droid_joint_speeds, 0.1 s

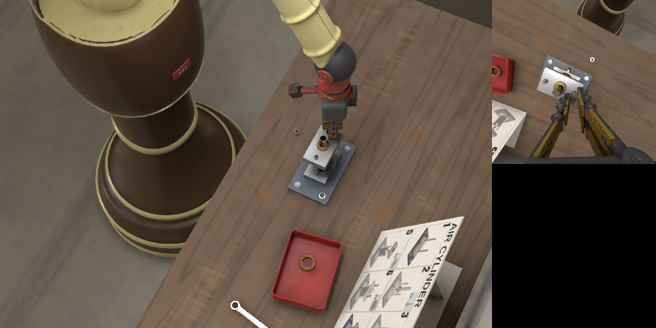R joints -9 23 42 83 0 31 -31, 592 89 141, 0 0 -100, -64 77 0, 15. Torso joints 409. Camera 1104 -602 1767, -34 28 -90, 75 66 -8

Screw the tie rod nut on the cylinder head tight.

[-0.02, -0.03, 0.02, 0.04, -0.05, -0.05, -1.31, 0.78, 0.000]
